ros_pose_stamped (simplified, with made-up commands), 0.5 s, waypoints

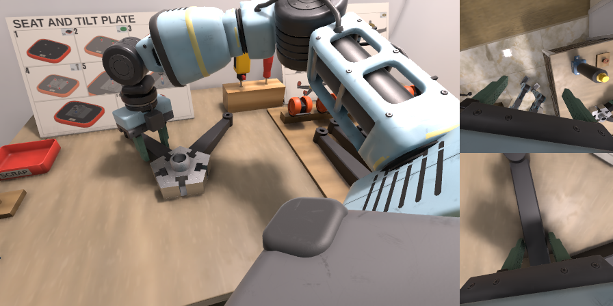R 603 -279 21, -1 1 -100, -4 -100 -1, 48. L 502 265 275, 0 0 -100, 44 -90 1, 110. Base. Head -52 40. Camera 206 -67 361, 47 -60 -65, -79 -62 0
right_pose: {position: {x: 0.6031, y: -0.2793, z: 0.0214}, orientation: {x: -1.000, y: 0.019, z: 0.005, w: 0.003}}
right_gripper: {position: 0.0477}
left_pose: {position: {x: 0.5023, y: 0.2646, z: 0.2749}, orientation: {x: 0.975, y: 0.223, z: 0.001, w: 0.003}}
left_gripper: {position: 0.1100}
base: {forward: 0.0000, left: 0.0000, turn_left: 0.000}
head: {pan: -0.908, tilt: 0.705}

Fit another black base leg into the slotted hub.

right_pose: {position: {x: 0.5902, y: -0.3066, z: 0.0721}, orientation: {x: -0.999, y: 0.036, z: 0.004, w: 0.003}}
left_pose: {position: {x: 0.5024, y: 0.2644, z: 0.2748}, orientation: {x: 0.975, y: 0.223, z: 0.001, w: 0.003}}
